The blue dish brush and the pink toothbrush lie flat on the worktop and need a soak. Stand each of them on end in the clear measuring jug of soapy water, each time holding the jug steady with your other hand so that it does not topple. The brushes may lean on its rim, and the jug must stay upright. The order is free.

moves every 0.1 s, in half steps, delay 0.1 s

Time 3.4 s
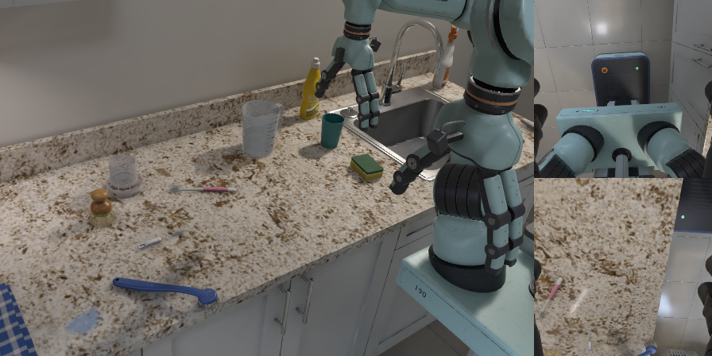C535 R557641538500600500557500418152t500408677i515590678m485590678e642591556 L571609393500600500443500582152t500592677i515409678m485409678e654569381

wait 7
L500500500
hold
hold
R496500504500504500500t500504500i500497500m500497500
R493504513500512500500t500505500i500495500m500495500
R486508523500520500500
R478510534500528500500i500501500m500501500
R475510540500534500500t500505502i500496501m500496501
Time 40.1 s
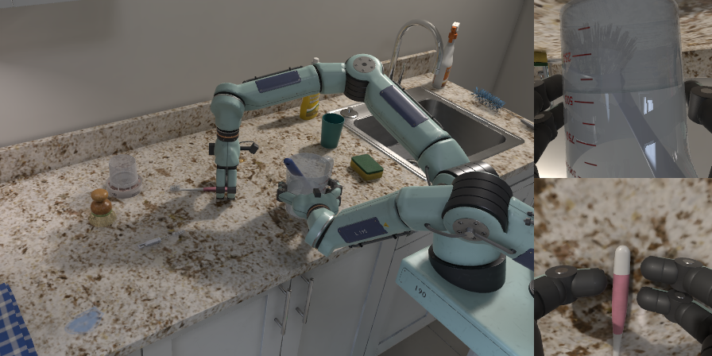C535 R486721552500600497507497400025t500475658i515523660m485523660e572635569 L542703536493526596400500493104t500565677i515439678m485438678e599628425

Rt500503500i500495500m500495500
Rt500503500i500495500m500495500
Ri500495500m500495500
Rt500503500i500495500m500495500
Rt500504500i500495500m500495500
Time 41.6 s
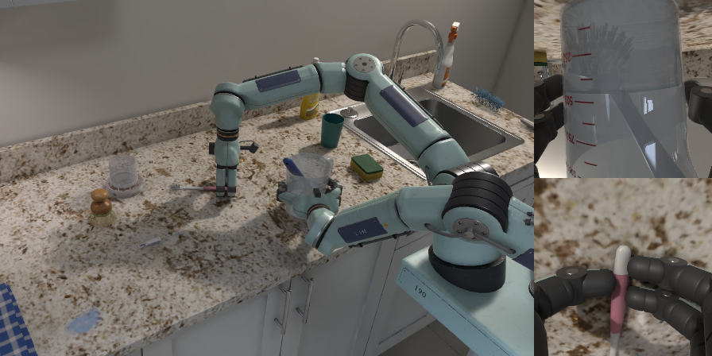C535 R486721552500600497507497400007t500483658i515513660m485512660e572635569 L542703536493526596400500493104t500565677i515439678m485438678e599628425

R502476498i500497499m500497499
R500472498496504496500
R500466500491510493500
R504454500485516487500
R510442497479520483500
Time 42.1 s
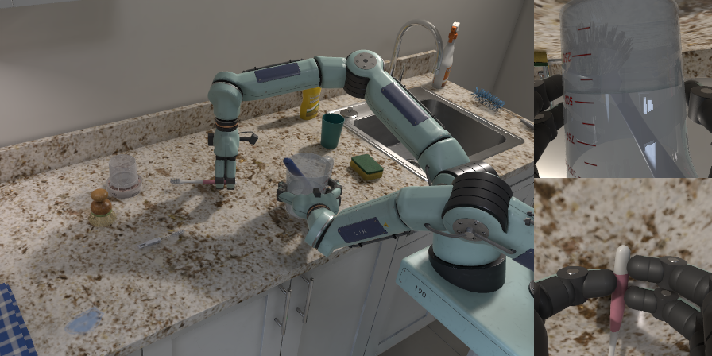C535 R486713552503600493502493400007t500483658i515512660m485512660e572632568 L542703536493526596400500493104t500565677i515439678m485438678e599628425

R516436495477524482500
R520434495477524482500
R524434494475524480500
R526436492475524480500
R527438490475526480500
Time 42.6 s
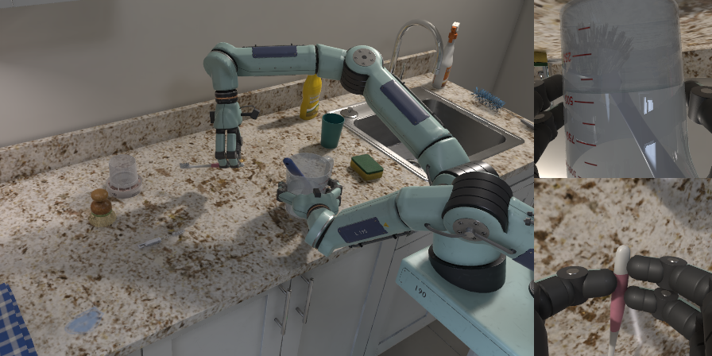C535 R492696550516594470478473406007t500483658i515512660m485512660e570628565 L542703536493526596400500493104t500565677i515439678m485438678e599628425

R529438490475526480500
R532440492475524480500
R531440490475524480500
R533440490475524480500
R535440490475524480500
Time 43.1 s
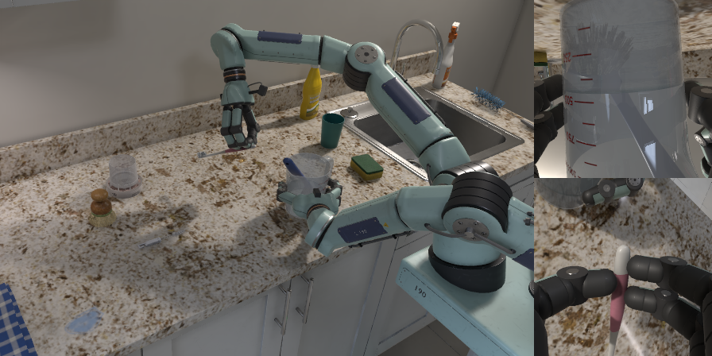C535 R499680547521581445452460422007t500483658i515512660m485512660e571626564 L542703536493526596400500493104t500565677i515439678m485438678e599628425

R535442488475524480500
R537442487475524480500
R539444487475524480500
R539446487475524480500
R541446485475524480500
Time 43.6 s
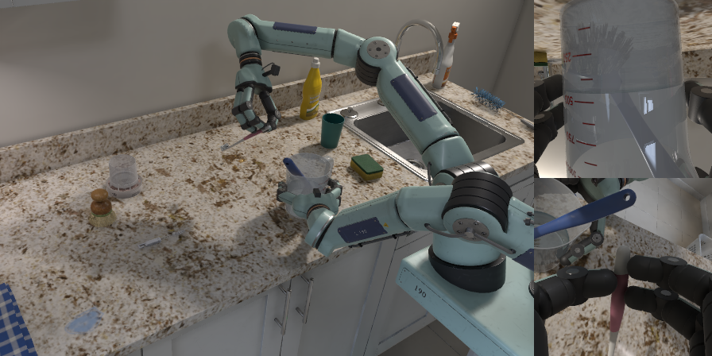C535 R509664543519563424429456445007t500483658i515512660m485512660e579623568 L542703536493526596400500493104t500565677i515439678m485438678e599628425

R543446485475524480500
R547448485475524480500
R549452483473524480500
R553456480473524482500
R555458480475524482500
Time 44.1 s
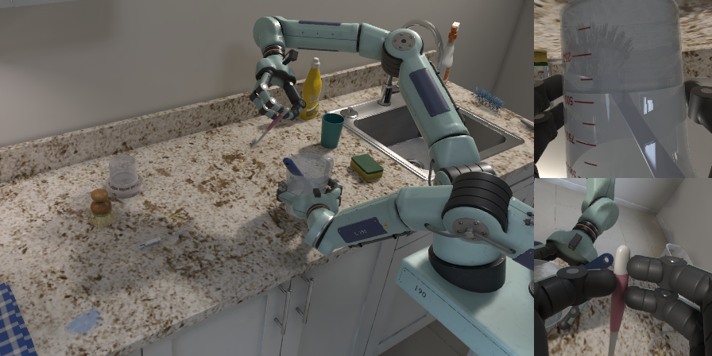C535 R521650539510541409412461473007t500483658i515512660m485512660e596618573 L542703536493526596400500493104t500565677i515439678m485438678e599628425

R559464480475524480500
R561468478475526480500
R563474478475526482500
R564478476475524482500e574438461
R564482476475522482500e563438454
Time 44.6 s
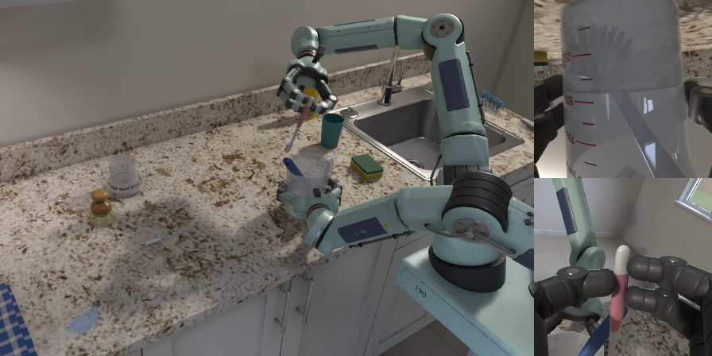C535 R536641533493519402403475502007t500483658i515512660m485512660e619606570 L542703536493526596400500493104t500565677i515439678m485438678e599628425

R561486478477520482500e555448456
R547494483481516485500
R531504488487512491500
R516506495492506497500
hold
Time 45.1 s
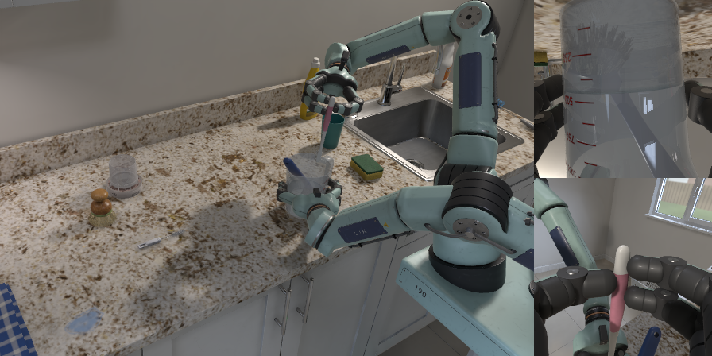C535 R547639529478505403403489521006t500483658i515512660m485512660e632594560 L542703536493526596400500493104t500565677i515439678m485438678e599628425

R500500500500498500500
hold
hold
hold
R502518502502500502500
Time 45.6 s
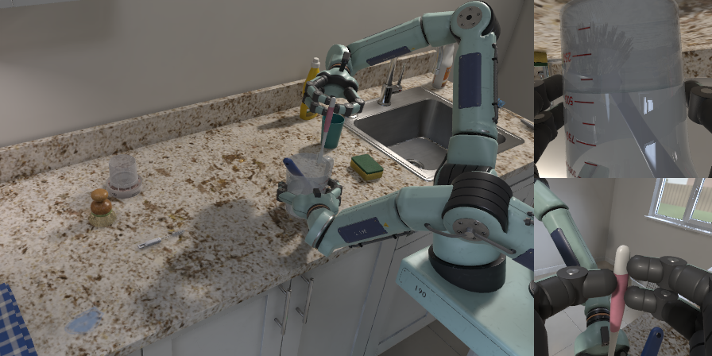C535 R548639529479504402403489521006t500483658i515512660m485512660e632594561 L542703536493526596400500493104t500565677i515439678m485438678e599628425

R504538502504500506500m500497498
R504560502507500508500
R502578502506500506500e494532528
R500590500504500504500e490542535
R500594500e490548537
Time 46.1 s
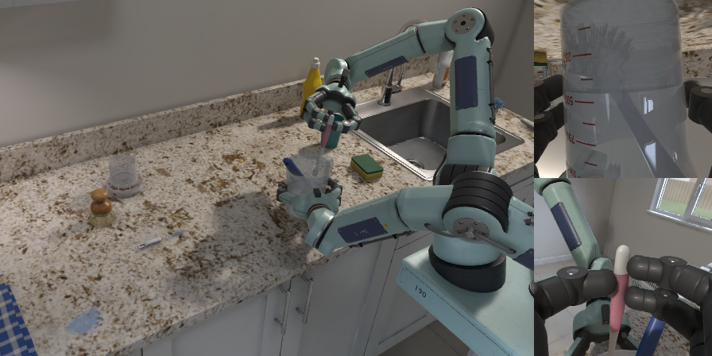C535 R548653529479506403403484520006t500483658i515512660m485512660e632600566 L542703536493526596400500493104t500565677i515439678m485438678e599628425

R502590500e490550535
R502584500e492548533
R500572500e494542526
R500558500e493534520
R500542500
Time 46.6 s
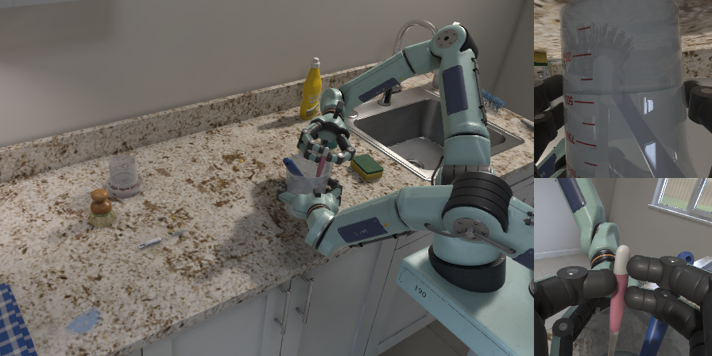C535 R548675529479506403403484520006t500483658i515512660m485512660e629614575 L542703536493526596400500493104t500565677i515439678m485438678e599628425

R502530500
R502516500
Ri500498499
Rt500501500i500499500m500499500
Rt500499500i500501500m500501500
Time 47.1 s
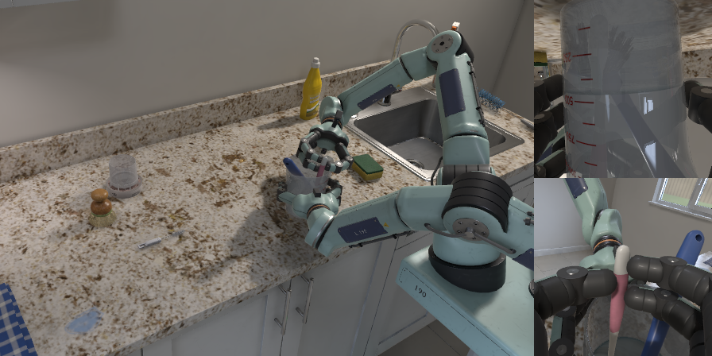C535 R548680529478507403403484520006t500483658i515512660m485512660e629618578 L542703536493526596400500493104t500565677i515439678m485438678e599628425

R500500500
Rt500499500i500501500m500501500
Rt500498500i500502500m500502500
Rt500496500i500504500m500504500
Rt500493500i500508500m500508500
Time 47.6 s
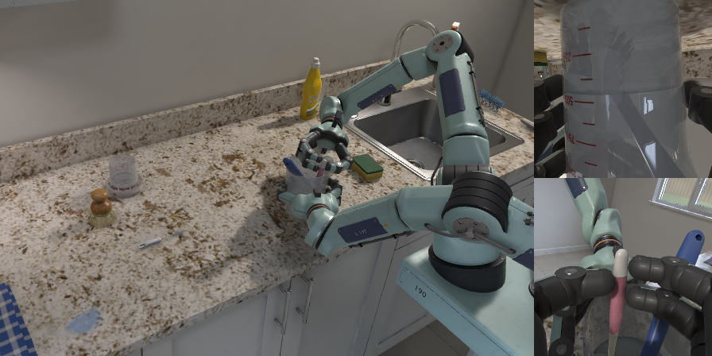C535 R548680529478507403403484520010t500481658i515514660m485514661e629618578 L542703536493526596400500493104t500565677i515439678m485438678e599628425

Rt500495500m500508500
Rt500498500
hold
hold
hold
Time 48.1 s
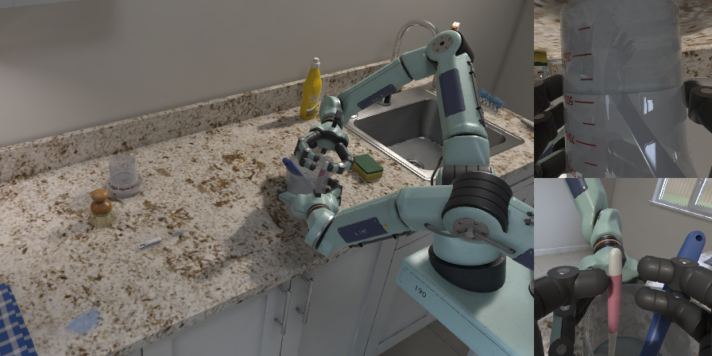C535 R548680529478507403403484520023t500476658i515521661m485522661e629618578 L542703536493526596400500493104t500565677i515439678m485438678e599628425

hold
R500496502504500500500
R502492506510500497500
R503490510518500495500
R503488512522500495500 Lt500486500
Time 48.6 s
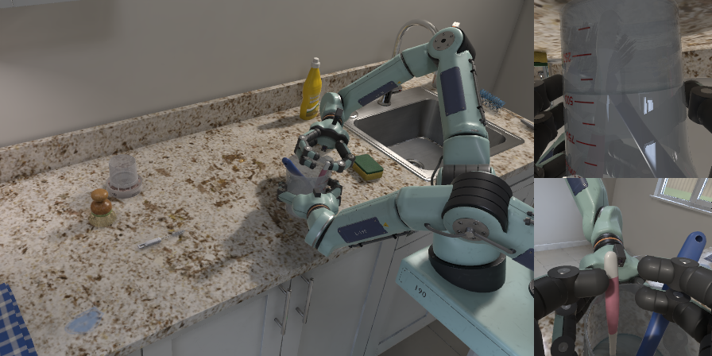C535 R548680530478512403403484520023t500476658i515522661m485522661e629616577 L542703536493526596400500493104t500565677i515439678m485438678e599628425

R503484512524500494500 Lt500494501i500504501m500504501
R505484514524500494500t500499500i500502499m500501499 Lt500506502i500491501m500491501
R505484514526500494500t500496500i500505499m500504499 Lt500517500i500482500m500482500
R503484514526500494500t500492501i500508500m500508500e484438449 Lt500517499i500482499m500482499
R503484514526500494500t500490500i500510500m500510500e480440447 Lt500512499i500487499m500488499
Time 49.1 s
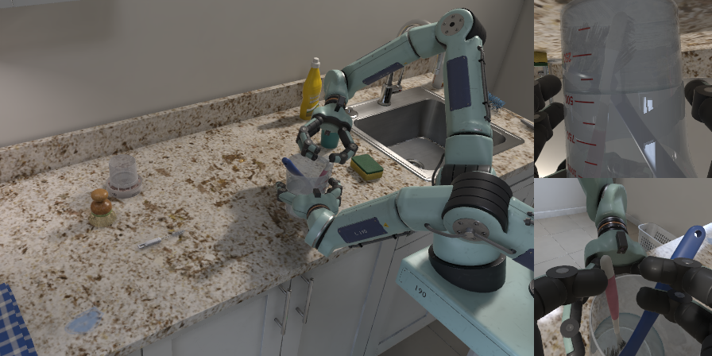C535 R549676534479534408403485516028t500474658i515524660m485525660e627601567 L542703536493526596400500493127t500576678i515427679m485426679e598628425

R501482512524500494500t500489504i500511504m500511504e480444445 Lt500506499
R501482512524500494500t500489509i500509507m500509507
R501482512526500494500t500489513i500512514m500512514 Lt500501500
R501482512526500494500t500491513i500510514m500510514 Lt500499500
R501480510524500494500t500491508i500508508m500507508 Lt500499500
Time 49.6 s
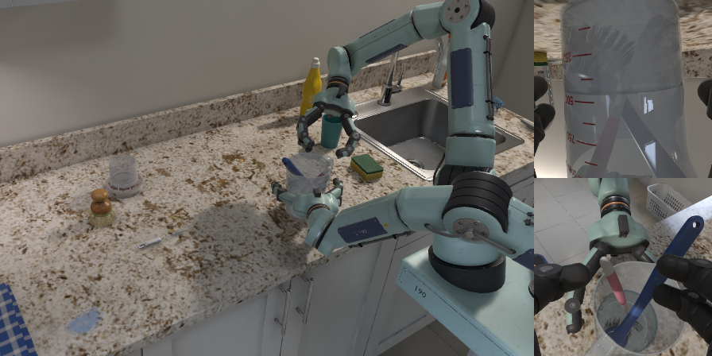C535 R550672538481556419402486513063t500456670i515542671m485542671e622585551 L542703536493526596400500493145t500585677i515418678m485417678e599628425

R501482508522500495500t500491504i500510504m500510504
R498482506522500495500t500489502i500512502m500512502e449456421
R498488504518498495500t500489500i500513501m500514501e462470440
R498490502514498495500t500488500i500512500m500512500e513490485
R498488504514500497500t500488500i500512500m500511500e545500509
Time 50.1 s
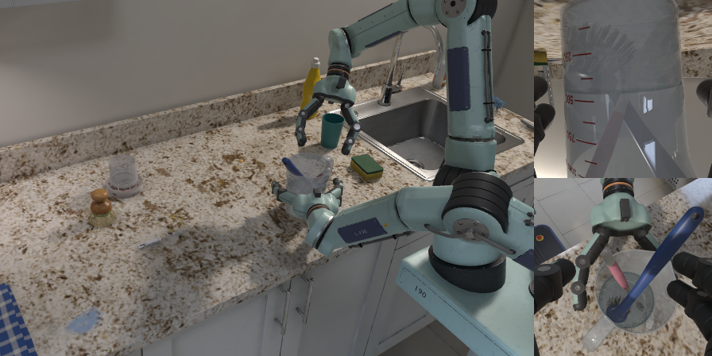C535 R549669540485571431401489510096t500440677i515559678m485559678e612574533 L542703536493526596400500493144t500584677i515418678m485417678e599628425

R498486506514500497500t500488500i500512500m500511500e540498503
R496484500518500497500t500488500i500512500m500512500e536496496 L503494482
R492482499522500497500i500511500m500512500e537494489 L501490460
R494478498524500494500t500488500i500511500m500511500e533492486 L504478436
R492478497526500494500i500511500m500511500 L506470417
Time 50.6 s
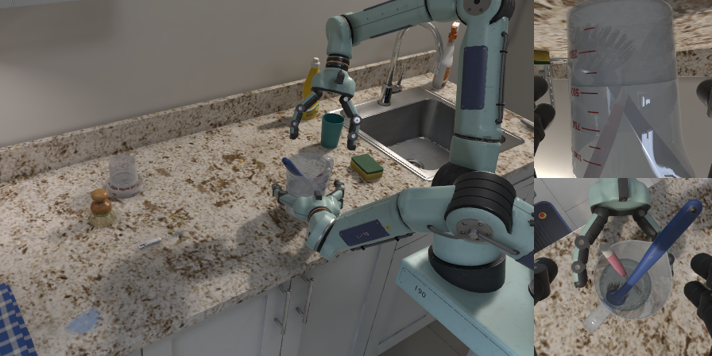C535 R548665541487582444401491509131t500423677i515577678m485577678e622573533 L542702531493526596400500492144t500584677i515418678m485417678e598626422

R488480495526500494500t500490500i500509500m500509500 L506460405
R488482495526500494500t500496501i500507500m500507500 L507452403t500501500i500499500m500499500
R489482493526500494500t500497500 L508444407t500505500i500495500m500496500
R487482491526500494500t500497500 L506442413t500508500i500492500m500492500
R487484489524500494500t500497499 L505448429t500505500
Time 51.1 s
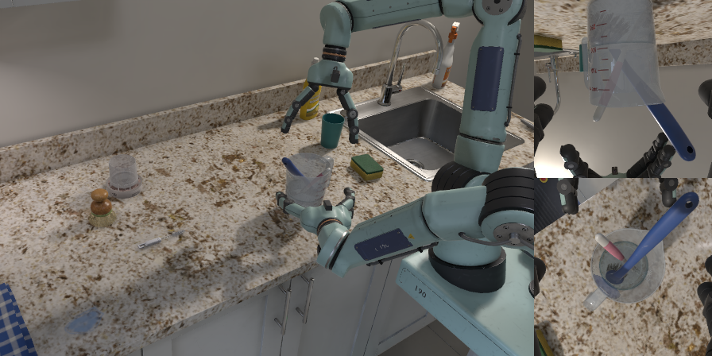C535 R545660541492593465400494507152t500412677i515590678m485590678e628571529 L544690507492526596400500492151t500587676i515414678m485414678e602612405

R485484491524500494500 L502460448t500503500
R485486491526500494500 L502478472
R485488489526500494500
R487498489524500494500
R489508493524500494500
